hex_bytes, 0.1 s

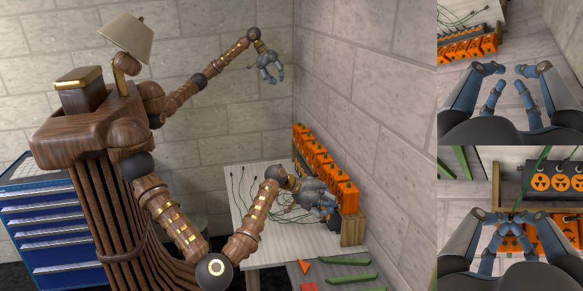R 367 798 992, 78 62 9, 36 -56 75, 10, tips 0 -19 175, 20 5 177, 3 10 171, -9 -3 171. L 289 488 1762, 42 90 -8, -50 31 81, 34, tips 0 27 179, 27 0 178, 0 -27 179, -27 0 179. Base. Camera 986, -5 44 89, 99 10 0

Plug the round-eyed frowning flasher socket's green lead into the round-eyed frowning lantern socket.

80F7F37F38127EC80DEC58007DF81582A7E980E7E785E8377A5817835800800800800800800D2D800800800800800800800800800800800800800800800
